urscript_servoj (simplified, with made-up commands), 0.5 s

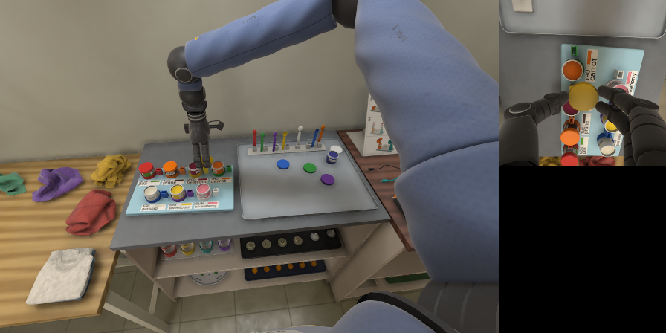R joints 107 18 -117 98 -66 13 1, 769 -17 133, -1 1 -100, -98 21 1, 48, tips 0 -36 177, 15 35 178, -15 35 178. Torso joints 762. Base. Head -15 46. Camera 136 -25 718, 67 -18 -72, -26 -97 0
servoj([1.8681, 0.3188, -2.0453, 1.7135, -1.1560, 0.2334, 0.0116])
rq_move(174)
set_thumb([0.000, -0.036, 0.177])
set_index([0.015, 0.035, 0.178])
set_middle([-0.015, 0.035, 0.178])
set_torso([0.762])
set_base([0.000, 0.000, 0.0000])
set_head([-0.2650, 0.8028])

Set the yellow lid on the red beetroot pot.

servoj([1.8322, 0.2173, -2.0570, 1.5731, -1.1301, 0.2441, -0.0122])
rq_move(199)
set_thumb([0.000, -0.032, 0.176])
set_index([0.015, 0.032, 0.178])
set_middle([-0.015, 0.032, 0.177])
set_torso([0.763])
set_base([0.000, 0.000, 0.0003])
